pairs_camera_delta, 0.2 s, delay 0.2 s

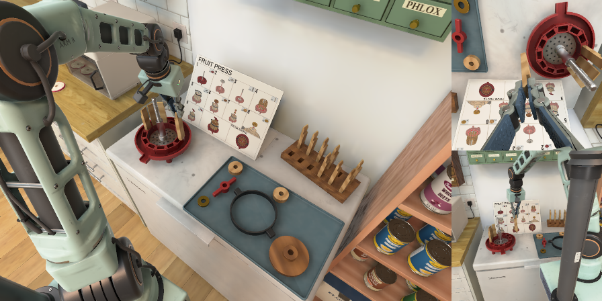R -151 -124 831, 9 42 90, -94 -25 21, 6. Base. Camera 815, 1 -64 -77

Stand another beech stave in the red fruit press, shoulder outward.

position x=-104 y=-19 z=+30 rotation rx=+0.3 ry=-2.7 rz=-2.6 grip=-6 | base forward=+0 left=+0 turn_left=+0.0
